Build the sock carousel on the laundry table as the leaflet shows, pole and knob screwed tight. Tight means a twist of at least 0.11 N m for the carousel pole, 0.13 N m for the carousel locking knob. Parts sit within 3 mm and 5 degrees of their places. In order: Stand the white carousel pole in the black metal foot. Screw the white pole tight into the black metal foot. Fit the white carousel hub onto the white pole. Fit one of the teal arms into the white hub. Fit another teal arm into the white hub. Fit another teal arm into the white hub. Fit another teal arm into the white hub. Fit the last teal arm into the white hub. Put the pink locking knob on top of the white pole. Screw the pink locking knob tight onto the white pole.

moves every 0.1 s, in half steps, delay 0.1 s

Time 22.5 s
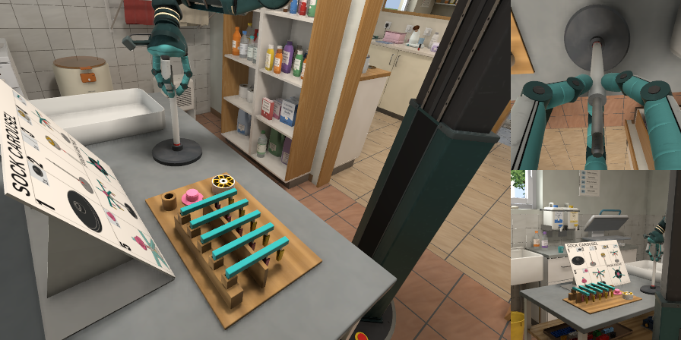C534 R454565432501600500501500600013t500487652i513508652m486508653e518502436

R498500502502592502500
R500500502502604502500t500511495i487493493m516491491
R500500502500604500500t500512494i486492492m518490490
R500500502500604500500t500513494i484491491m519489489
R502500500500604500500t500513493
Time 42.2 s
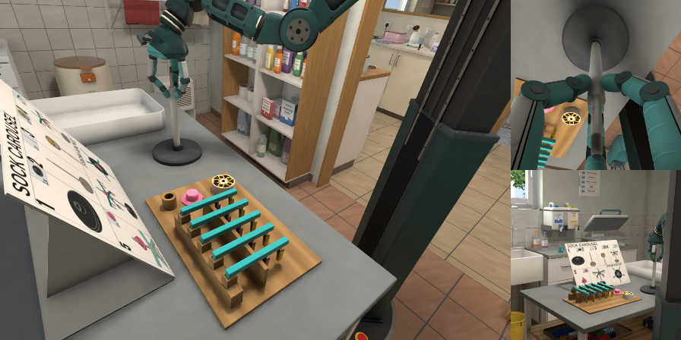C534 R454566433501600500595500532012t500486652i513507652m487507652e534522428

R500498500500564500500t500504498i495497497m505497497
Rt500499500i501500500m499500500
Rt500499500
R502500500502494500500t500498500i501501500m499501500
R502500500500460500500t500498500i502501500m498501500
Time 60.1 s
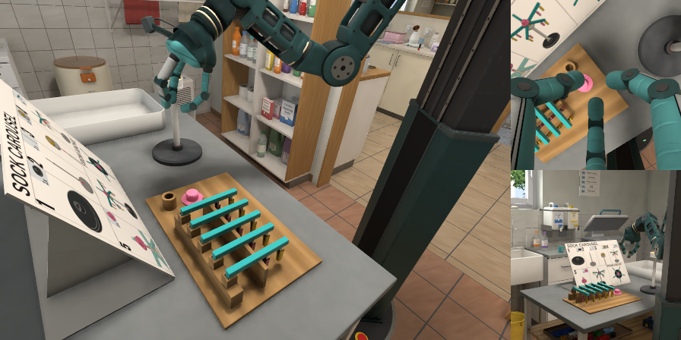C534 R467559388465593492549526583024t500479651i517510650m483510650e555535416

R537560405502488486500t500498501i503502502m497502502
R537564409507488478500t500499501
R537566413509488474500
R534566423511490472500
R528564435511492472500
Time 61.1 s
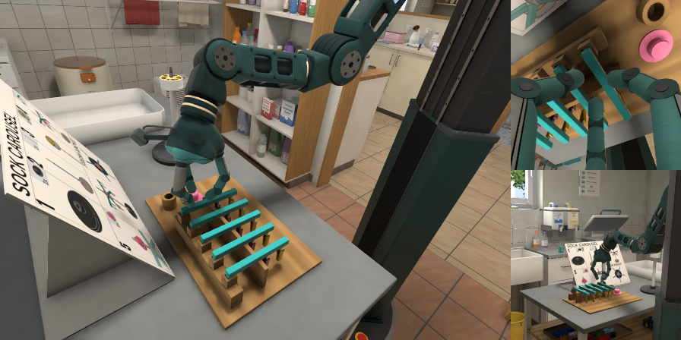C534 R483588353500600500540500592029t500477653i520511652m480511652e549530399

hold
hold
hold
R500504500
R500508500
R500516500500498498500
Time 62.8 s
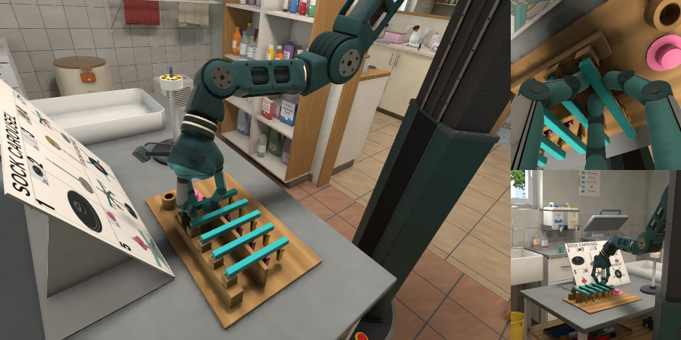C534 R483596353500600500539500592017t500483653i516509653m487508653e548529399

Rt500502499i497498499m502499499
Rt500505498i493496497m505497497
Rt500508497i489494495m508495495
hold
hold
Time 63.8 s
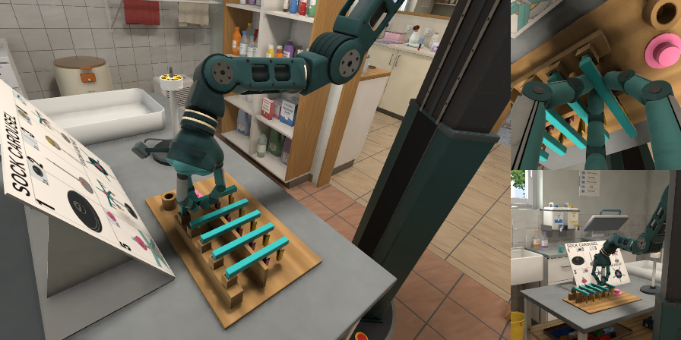C534 R483592354500600500539500592012t500488651i516509653m490506652e549530400

R505436530496500508500
R507428548496498514500
R508424564493498518500
R510424578491498522500
R509424590493498524500
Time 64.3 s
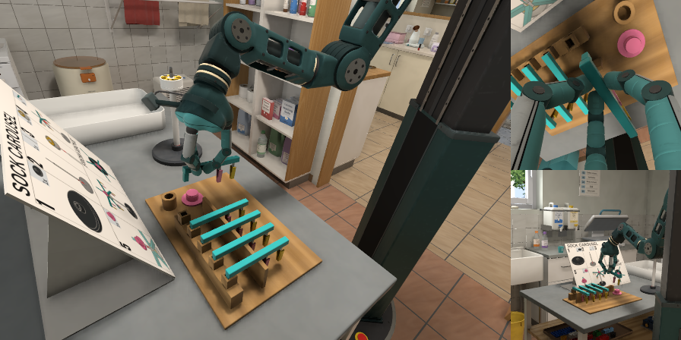C534 R484573366487599495538510592012t500488651i516509653m490506652e559536409

R505430594495498522500
R497436598497498518500
R489444602504498512500
R483452606508500506500
R475460607508500502500
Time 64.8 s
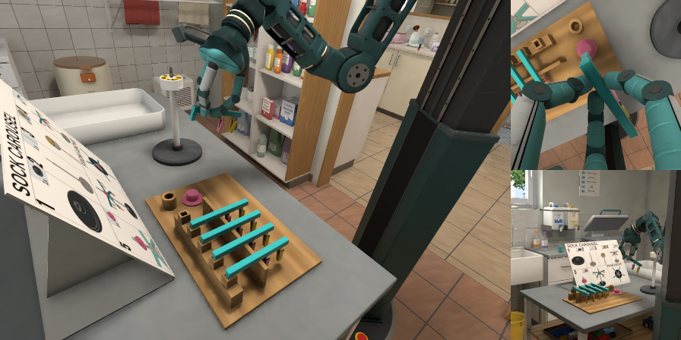C534 R484555392470595492534518592011t500488651i516509653m490506652e562538418

R469464609510498498500
R463472609510498490500
R455478607511498482500
R447484600511498474500
R445490592509500472500
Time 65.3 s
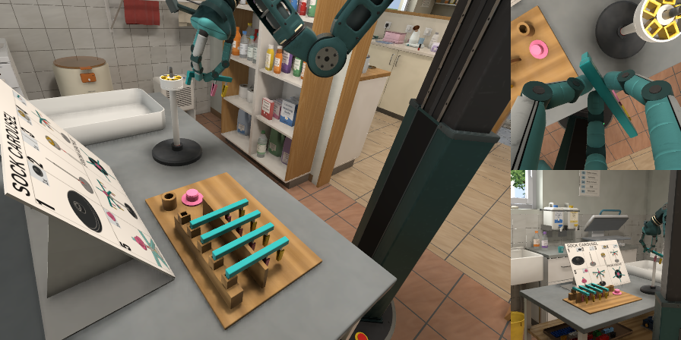C534 R474547422478598500533508594011t500488651i516509653m490506652e543528430

R454494577507500474500
R464498559507500478500
R477500535504500486500
R487500518502500494500
R496500506502500498500
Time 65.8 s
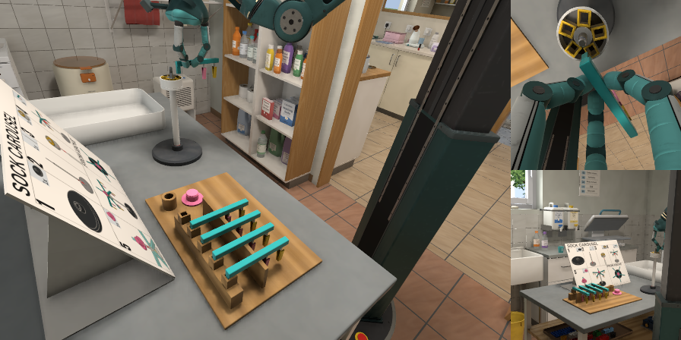C534 R464547439498600504533496594011t500488651i516509653m490506652e529515437

hold
R500500500
hold
hold
hold
R500504498502500502500
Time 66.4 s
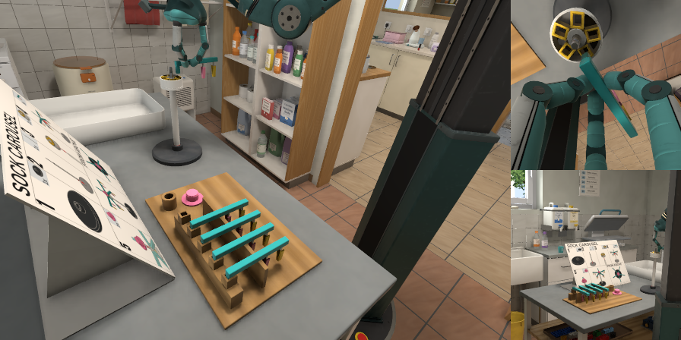C534 R464547439499600505533496594011t500488651i516509653m490506652e529515437

R500508496504500504500
R500508496504500504500
R502508498
R502508500
R500508502
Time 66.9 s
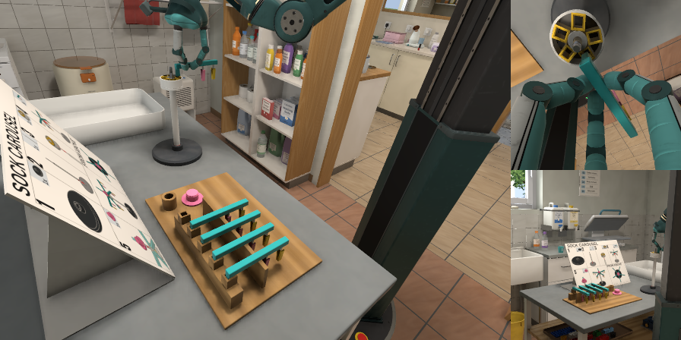C534 R464549439496600507533494594011t500488651i516509653m490506652e530517436

R498510502
R498512500
R500514498
R500516498
R500514500
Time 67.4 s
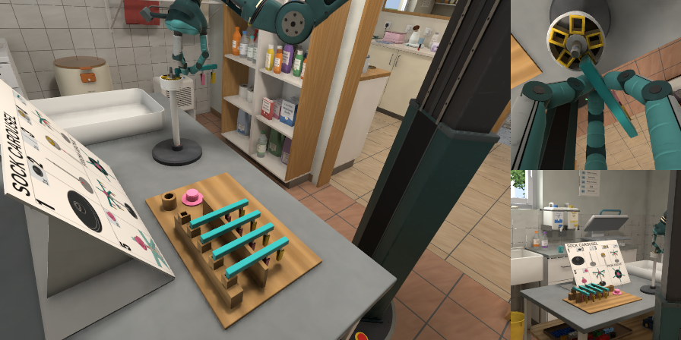C534 R464552439496600507533494594011t500488651i516509653m490506652e531518435

R500510500500498500500
R498506504498486502500
R494504510494474504500
R492502512494470506500
R492502510494472506500
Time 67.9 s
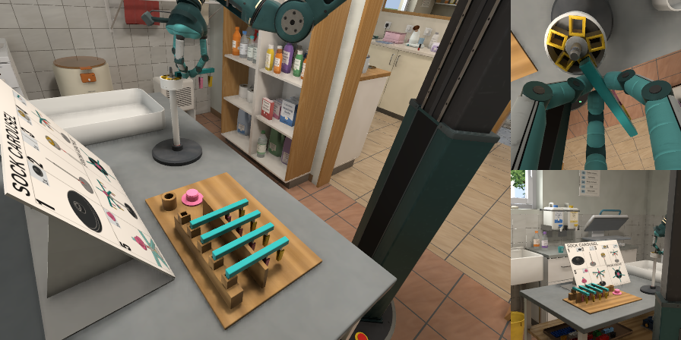C534 R463554441493600503518498598011t500488651i516509653m490506651e530517438

R496502506496482504500
hold
hold
Rt500503498
Rt500500499i493496496m502499498
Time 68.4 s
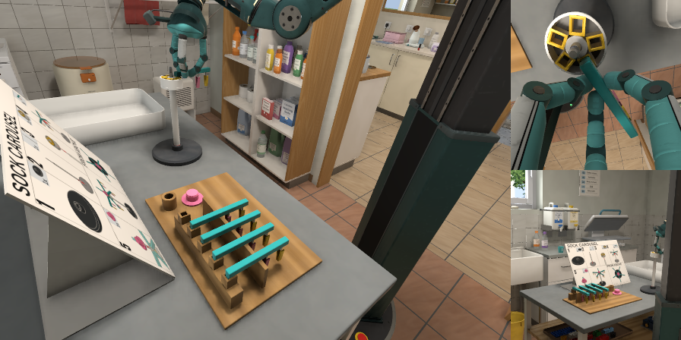C534 R462554441491600501510500600011t500488651i516509653m490506651e529516439

R498500500t500494500i499500498m496503500
Rt500490501i503502499m491505501
Rt500490502i504502500m491505502
Rt500491502m492505501
Rt500492502m497502500
Rt500493502
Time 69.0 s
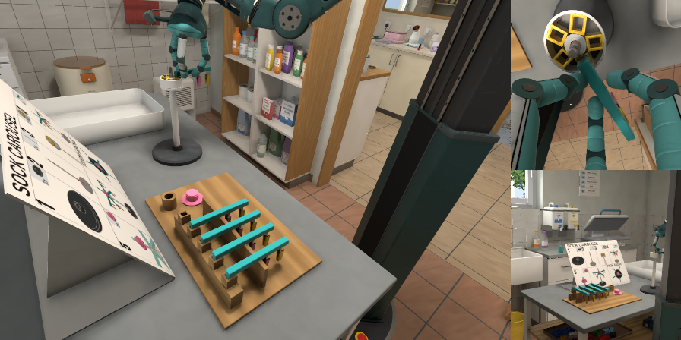C534 R463554442491600501510500599027t500480651i519511652m480511652e529515439

Rt500494502
R496496498t500494502
R496490496502500504500
R496478494502500510500t500494502m501500501
R496470490502500512500
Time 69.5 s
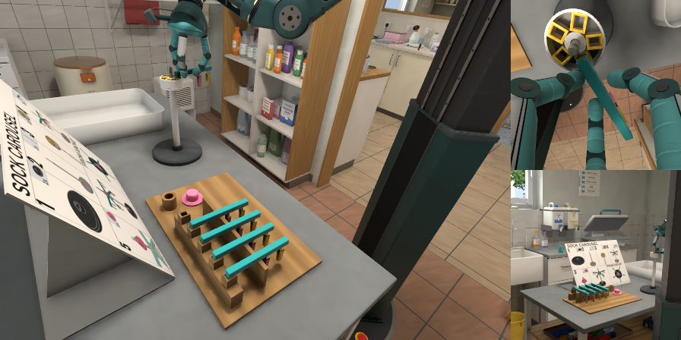C534 R462552441489599502510499600031t500475653i520511653m480512652e530516438

R497468476500502514500t500502500
R491470458499504518500t500504499m500500499
R484482435497506520500
R479494415493506518500m499500500
R479506397492506516500
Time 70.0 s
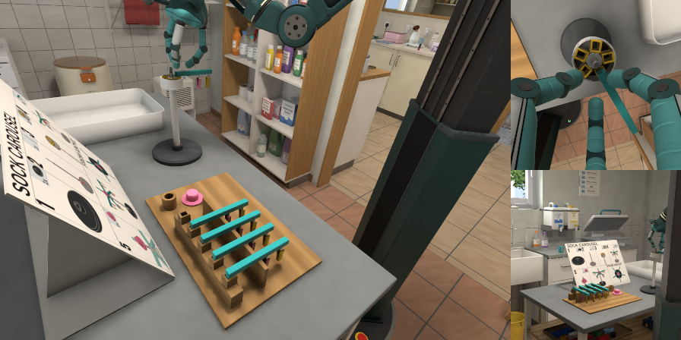C534 R459545430473596501513502599029t500476653i520511653m481511652e534521432

R483512387492508514500
R495516386490508510500
R509514386488508506500
R521512387486508502500
R527512387488508500500
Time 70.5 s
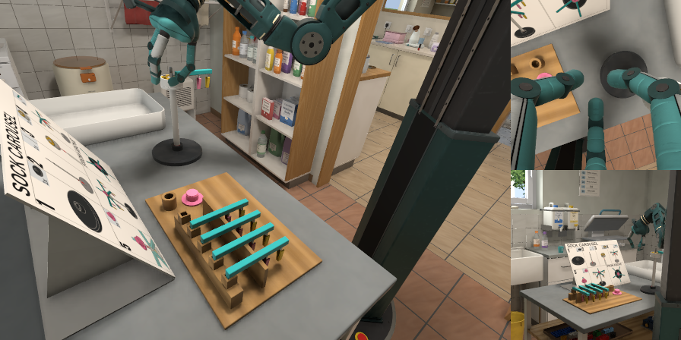C534 R457548399465593495520513597030t500476653i520511653m480512653e541527418

R531516387488506498500
R533518389488506496500
R539526395492508492500
R547534403496508486500
R555544414501508480500
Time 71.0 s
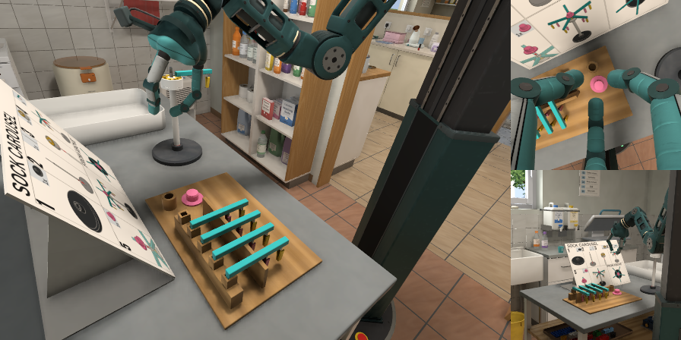C534 R467554368469595489528520594030t500476653i520511653m480512653e548531407

R558556424505508476500
R562564432509506474500
R562566440511506472500
R552566452509506476500
R539564463507504482500
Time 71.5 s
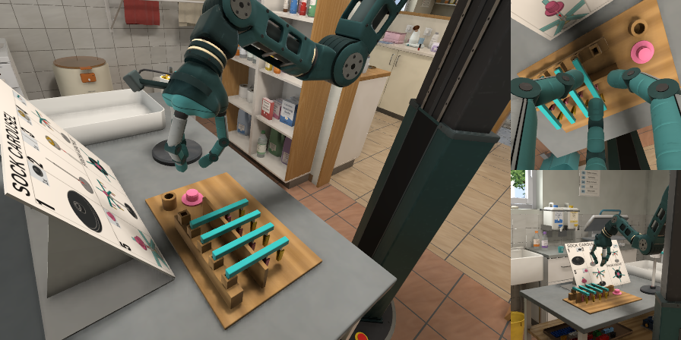C534 R484571349492600498538505593030t500476653i520511653m480512653e551530398

R527560477504502488500
R514556488502502494500
R506546496
R502536500
R500524502
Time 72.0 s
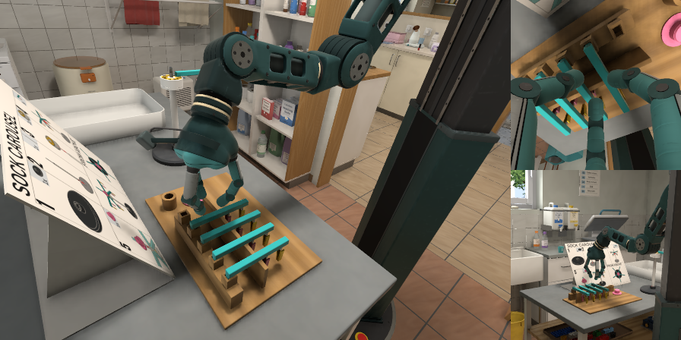C534 R490586345500600501540499592030t500476653i520511653m480512653e552530396

R500514502
R498506500
hold
R500500500500500498500
hold
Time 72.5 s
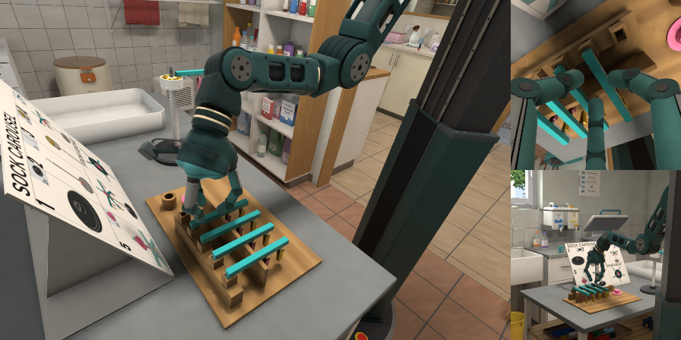C534 R489589345500600501540499592030t500476653i520511653m480512653e552530396

hold
R500502500
R500508500498500502500
R500516502
R500522502
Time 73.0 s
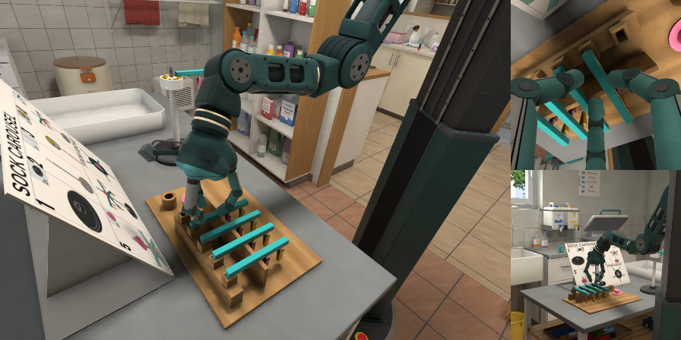C534 R489591345500600500540500592030t500476653i520511653m480512653e552530397

R500524502
R498522500t500503500i497499500m503498500
R500516500t500505500i496497500m505497500
R500510500t500505500i495497500m505497500
Rt500505500i495497500m505497500
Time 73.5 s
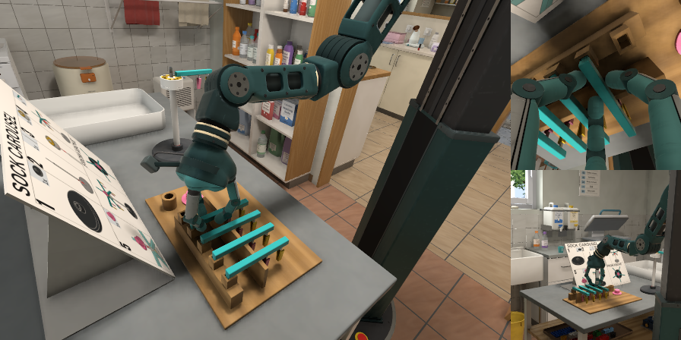C534 R489596345500600500540500592021t500481653i516510653m484509653e552530396

Rt500505500i495497500m505497500
Rt500506500i499500500m501499500
Rt500506499i500500499
Rm500500499
Rt500503498i492495497m507496497
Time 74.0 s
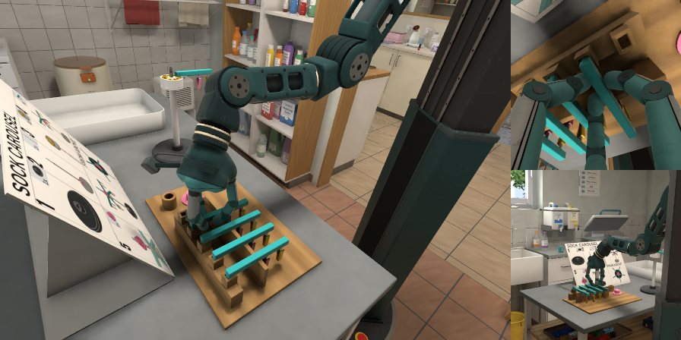C534 R489596345500600500540500592016t500486653i517510653m486508653e552530396

R500500500t500506497i489493496m510494496
Rt500503498i492495497m506496498
Rt500504498i491495496m505497498
hold
Rt500504498i490494495m505497497
R500494500
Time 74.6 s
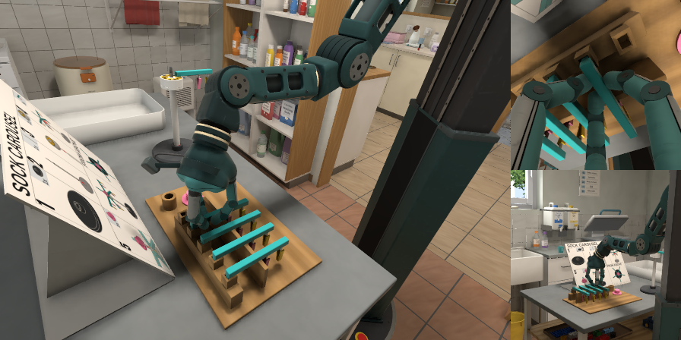C534 R489596345500600500540500592013t500487652i516509654m489506652e552530396

R500486500
R500474502t500504498m506496497
R498462506498502502500
R493448518496506506500
R489438532494510512500t500505498
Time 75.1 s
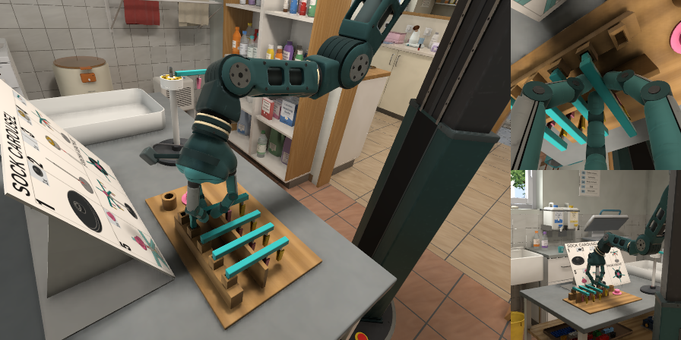C534 R489589346498600499541502591012t500487652i516509654m489506652e554532398

R482432551489516518500i489494495m507496496
R476430567485522522500i488493494
R470430581483528524500m508496496
R465434591485530524500
R465442599487532520500
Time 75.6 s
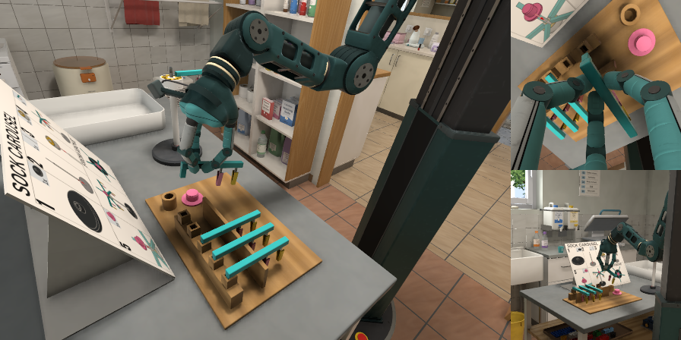C534 R482570363478597488556522580012t500488652i516509653m490506652e563538410

R467450601492534514500
R467456605496534508500
R467462607498534502500
R469464607500536494500
R471466603500534490500
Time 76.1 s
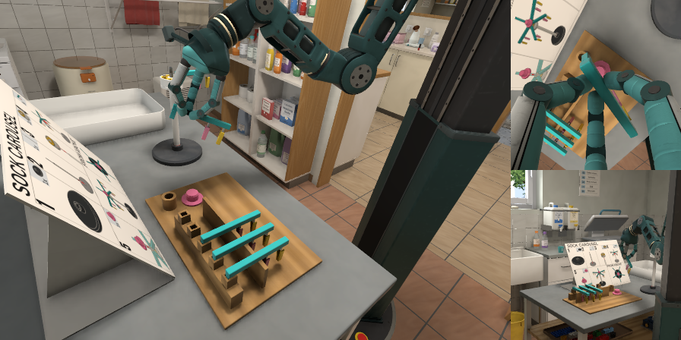C534 R473557392467594491576532557011t500488652i516509654m490506652e562538416

R473468597503532482500
R475470593507532474500
R477472585507530470500
R482476577507526468500
R486480564507520470500
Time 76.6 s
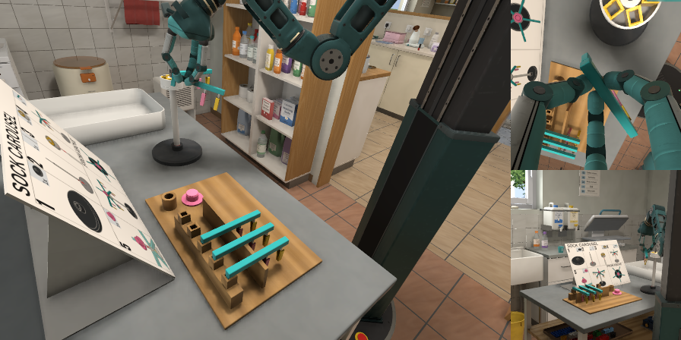C534 R467549416484599501593515534011t500488652i516509654m490506652e548532420

R491486548505516476500
R495492530502510484500
R498496516502506492500
R500498506
hold
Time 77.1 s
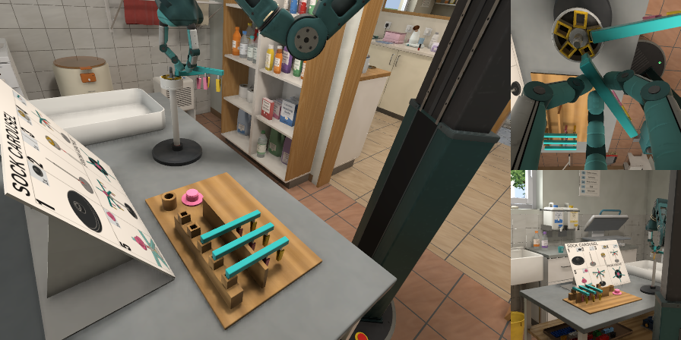C534 R465546428504600505598495521011t500488652i516509654m490506652e535524424

hold
R498504498502504500500
R498508498502508500500
R498510498500506500500
R500508498
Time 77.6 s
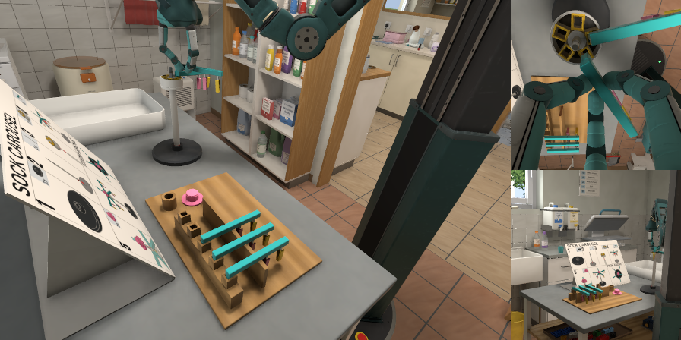C534 R465547428504600506598495518011t500488652i516509654m490506652e536524423

R500508498
R500508500
R500510500
R500512500
R500514500
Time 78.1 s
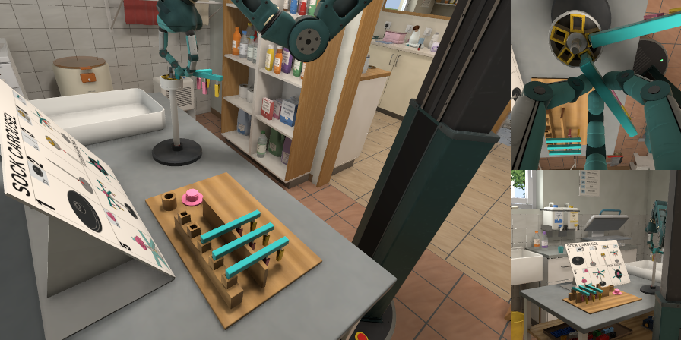C534 R465550427504600506598495518011t500488652i516509654m490506652e537525423

R498516500
R500514500
R500510500
R502506504500492502500
R504502506500482502500
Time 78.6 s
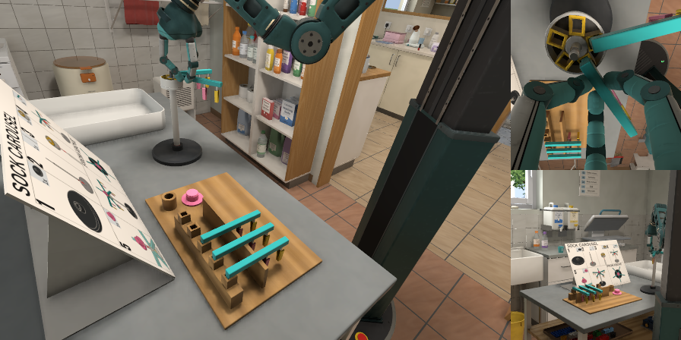C534 R464554427504600506598495518011t500488652i516509654m490506652e538526423

R506500512500468502500
R505500518502458502500
R505500520502452502500
R503500520500450502500
R501500520498450502500
